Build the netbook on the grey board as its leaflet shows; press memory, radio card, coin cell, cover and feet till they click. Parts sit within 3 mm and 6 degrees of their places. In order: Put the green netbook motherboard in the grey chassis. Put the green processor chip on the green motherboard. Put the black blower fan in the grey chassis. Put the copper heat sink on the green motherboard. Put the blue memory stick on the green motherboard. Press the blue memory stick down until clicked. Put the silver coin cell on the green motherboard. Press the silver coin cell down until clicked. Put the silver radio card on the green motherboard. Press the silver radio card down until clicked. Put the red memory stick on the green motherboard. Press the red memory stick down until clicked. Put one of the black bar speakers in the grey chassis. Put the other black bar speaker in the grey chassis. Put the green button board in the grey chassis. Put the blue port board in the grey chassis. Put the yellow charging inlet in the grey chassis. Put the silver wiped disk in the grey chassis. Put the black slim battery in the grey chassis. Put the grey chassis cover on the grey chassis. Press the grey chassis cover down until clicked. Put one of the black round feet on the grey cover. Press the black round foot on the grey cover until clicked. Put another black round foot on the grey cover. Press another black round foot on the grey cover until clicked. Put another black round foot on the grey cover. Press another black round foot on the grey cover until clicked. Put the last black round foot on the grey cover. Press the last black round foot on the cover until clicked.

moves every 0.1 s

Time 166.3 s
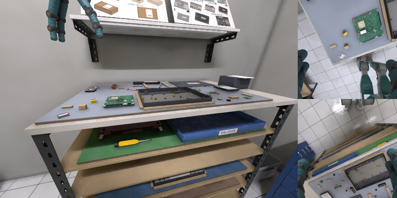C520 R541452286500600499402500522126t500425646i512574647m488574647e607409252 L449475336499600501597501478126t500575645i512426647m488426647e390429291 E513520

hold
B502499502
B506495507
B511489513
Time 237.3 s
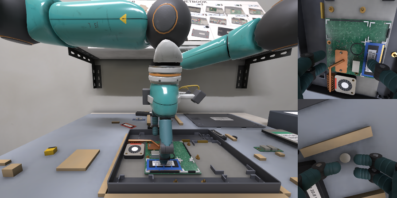C508 R526533364500600500475500403018t500482629i512517630m488516630e570464304 L509528305501598521500521402068t500542644i512456646m488457646e435461305 E500508

L500494503t500506503
L500486501t500505502
L500484500t500502501
L499490499502500500500t500498499
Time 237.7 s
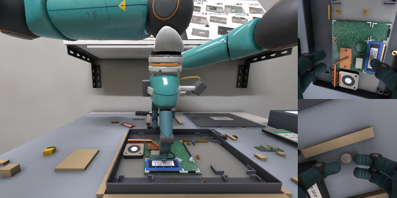C508 R526532364500600500475500403018t500482629i512517630m488516630e570464304 L509524306501597524501524403074t500548646i512456646m488457646e435458304 E500508

hold
hold
hold
R500507501 L493500500499500500500
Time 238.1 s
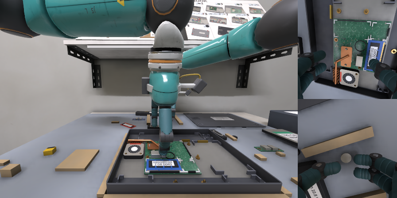C508 R526532364500600500475500403018t500482629i512517630m488516630e570464304 L509523306501597525500525403072t500545645i512456646m488457646e435457304 E500508

R501513502 L483500499497500500500
R501516501e498505500 L467501499494500500500
R500513500t500505500i500496500m500496500 L454500499492500500500e452497489
R499507500t500506500i500495500m500495500 L443500498491500500500e441495482
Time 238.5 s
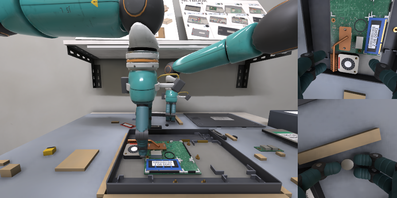C508 R527538364500600500475500403017t500483629i512517630m488516630e569466304 L496523305500598517500517402072t500545645i512456646m488457646e421457302 E500508

R500503500 L439500497490500500500
Rt500504500i500495500m500496500 L440502497490500500500
R500503500500499500500t500500499i500499499m500499499 L448502498491500500500
Rt500502498i500498498m500498498 L465505499494500501500
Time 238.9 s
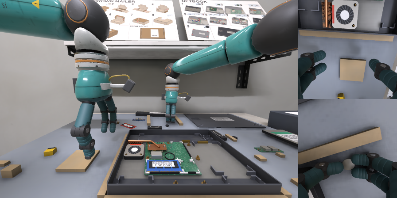C508 R527538365500600500475500403011t500486630i512514631m488513631e569467304 L471524304501600504500504400072t500545645i512456646m488457646e397457290 E500508

Rt500504497i500496498m500496498 L481507500496500501500
L492506500
R500501500
R500499500
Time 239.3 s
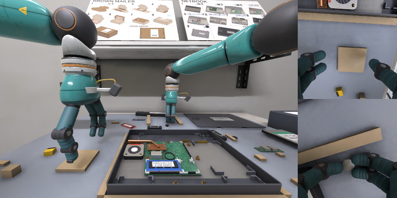C508 R526539365500600500476500403011t500485629i512514630m488513630e569467304 L466526304500600501500501400072t500545645i512456646m488457646e393458288 E500508

R500495500
R500487500
R500481500
R501482500
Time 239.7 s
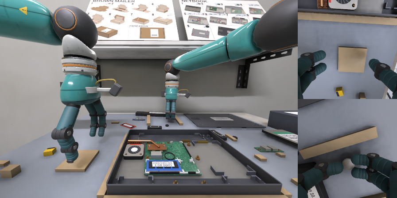C508 R526534364500600500476500403011t500485629i512514631m488513631e570464304 L466526304500600501500501400072t500545645i512456646m488457646e393458288 E500508

R501487500
R500493500
hold
hold
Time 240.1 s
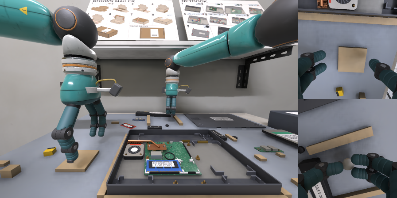C508 R527530365500600500476500403011t500485629i512514631m488513631e570462304 L466526304500600501500501400072t500545645i512456646m488457646e393458288 E500508

hold
R499500493m500496498
R497500485500499500500t500503499
R494500472500496500500i500497498m500497498
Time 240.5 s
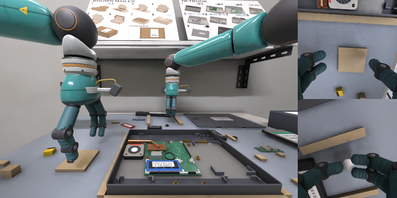C508 R526530360500600500477500403011t500485629i512513631m488513631e573462303 L466526304500600501500501400072t500545645i512456646m488457646e393458288 E500508

R491500460500495500500t500502500i500497499e526490494
R488500449500494500500t500502499i500498499m500498499
R487499444500493500500
R486499441500493500500
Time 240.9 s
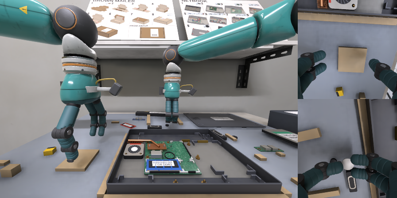C508 R521530338500600501486501401010t500485630i512513630m488513630e584458301 L466525304500600501500501400072t500545645i512456646m488457646e393457288 E500508

R486500441499493500500t500502499e512491495
R486501442499493500500
R486501442499493500500
R487503446499493500500
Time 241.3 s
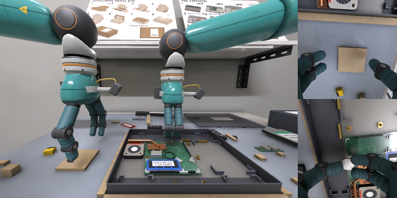C508 R515530313500600500496500400010t500485630i512513630m488513630e587455299 L466526304500600501500501400072t500545645i512456646m488457646e393457288 E500508

R489505454499494500500
R493508471499496500500
R496510486i500499500m500499500
R499507495
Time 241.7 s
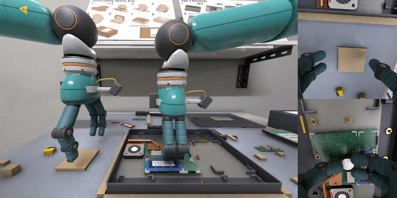C508 R512533302500600500501500400010t500485630i512513631m488513631e586457300 L466526304500600501500501400072t500545645i512456646m488457646e393457288 E500508

R500503499
hold
hold
R500501500
R501502500
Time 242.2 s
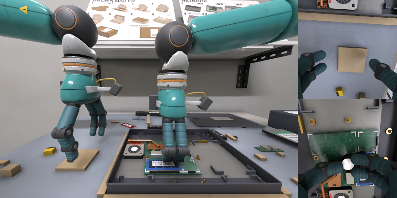C508 R512534302500600499501499400010t500485630i512513631m488513631e586457300 L466526304500600501500501400072t500545645i512456646m488457646e393457288 E500508

hold
R500501500
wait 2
Rt500501499
Ri500499500m500499500
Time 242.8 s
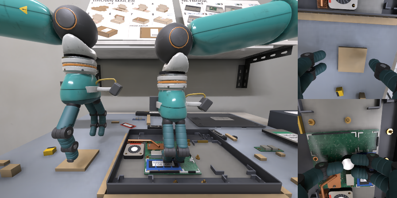C508 R512534302500600499501499400010t500485630i512513631m488513631e586458300 L466526304500600501500501400072t500545645i512456646m488457646e393457288 E500508

Rt500499500i500501500m500501500
Rt500498500i500503500m500503500
Rt500496500i500504500m500504500
Ri500504500m500504500
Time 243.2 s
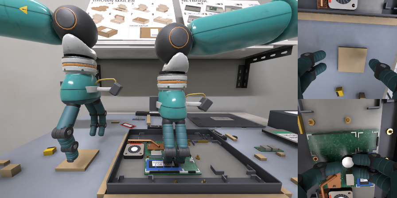C508 R512534302500600499501499400016t500483630i512516631m488516631e586458300 L466526304500600501500501400072t500545645i512456646m488457646e393457288 E500508

hold
hold
R500499500e499495500
R500494500
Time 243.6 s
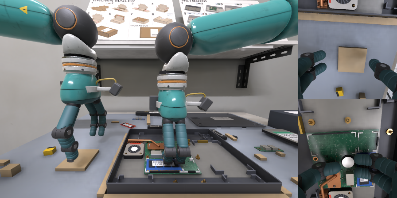C508 R512534302500600499501499400019t500481629i512518631m488517631e585457300 L466525304500600501500501400072t500545645i512456646m488457646e393457288 E500508

R500488500t500497500i500503500m500504500
R500484500t500488500i500512500m500512500
R500485499t500484504i500520507m500520507
R500491499t500482512i500519514m500519514
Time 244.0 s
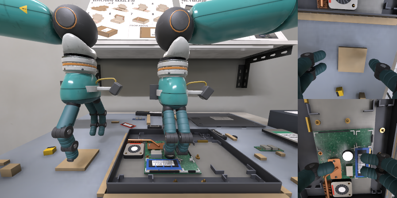C508 R512528302500600500501500400045t500469632i512531635m488531635e586453299 L466525304500600501500501400072t500545645i512456646m488457646e393457288 E500508

Rt500484515i500512512m500512512
R500500500i500508508m500508508
Ri500505504m500505504
hold
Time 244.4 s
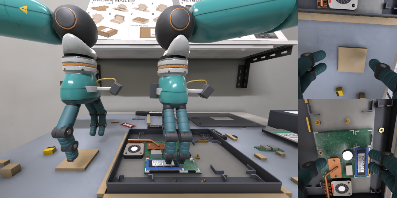C508 R512527302500600499501499400071t500456646i512544646m488544646e586453299 L466525304500600501500501400072t500545645i512456646m488457646e393457288 E500508

Ri500501501m500501501
Rt500499499
R500500499t500499500
R500498495496500500500
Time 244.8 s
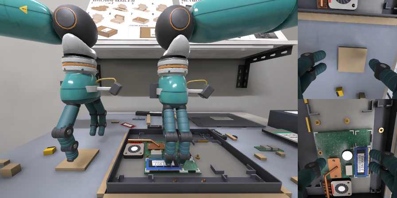C508 R512527301500600499501499400072t500455645i512544647m488544647e586453299 L466525304500600501500501400072t500545645i512456646m488457646e393457288 E500508

R500497489492500500500
R501495481487500500500
R501495475483500500500
R501501481486500500500
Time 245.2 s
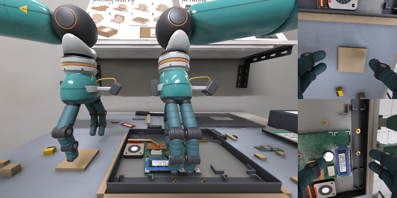C508 R512525293500598479501479402072t500455646i512544647m488544647e587455299 L466525304500600501500501400072t500545645i512456646m488457646e393457288 E500508

R500510490493500500500
R500514496497500499500
R500513498
R500515499
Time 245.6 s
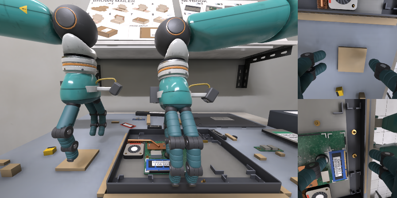C508 R512529292500597477500477403070t500457645i512544647m488544647e586458300 L466525304500600501500501400072t500545645i512456646m488457646e393457288 E500508

R501518498e499507501
R501517497
R501515496t500495502
R501507496t500493503
